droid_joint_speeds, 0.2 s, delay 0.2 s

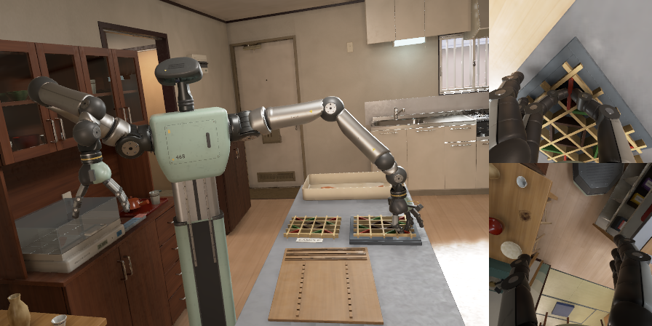R joints -23 134 31 120 -68 33 57, 445 -326 357, 0 0 -100, 0 100 0, 126, tips 0 -75 145, 23 74 147, 0 74 147, -23 74 147. L joints -65 119 -13 67 -15 28 -145, 352 767 40, -2 12 -99, 26 -96 -13, 0, tips 0 9 144, 23 -78 145, 0 -9 146, -23 -78 146. Torso joints 831. Base. Camera 1659 -128 687, -96 20 -20, 23 97 -11

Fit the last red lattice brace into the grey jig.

[0.00, 0.00, 0.00, 0.00, 0.00, 0.00, 0.00, 0.00, 0.000, 0.000, 0.000, 0.000, 0.000, 0.000, 0.000, 0.000, 0.000, 0.000, 0.000, 0.000, 0.00, 0.00, 0.00, 0.00, 0.00, 0.00, 0.00, 1.00, 0.000, 0.000, 0.000, 0.000, 0.000, 0.000, 0.000, 0.000, 0.000, 0.000, 0.000, 0.000, 0.000, 0.000, 0.000, 0.00]
